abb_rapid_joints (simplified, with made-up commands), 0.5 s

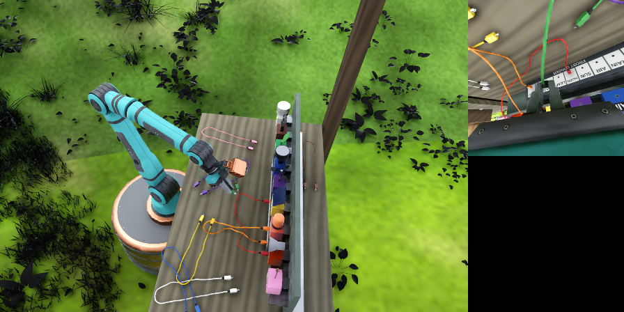R joints 20 -30 128 6 44 -9, 472 -129 973, 60 -14 -79, 23 97 0, 13. Base. Camera 662 -924 2198, -14 62 -77, 97 23 2
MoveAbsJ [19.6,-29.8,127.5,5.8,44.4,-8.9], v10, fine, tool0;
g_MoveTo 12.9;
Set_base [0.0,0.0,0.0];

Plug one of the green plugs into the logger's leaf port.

MoveAbsJ [26.1,-20.2,132.5,52.4,31.6,-68.8], v400, fine, tool0;
g_MoveTo 0.0;
Set_base [-0.1,0.0,0.0];
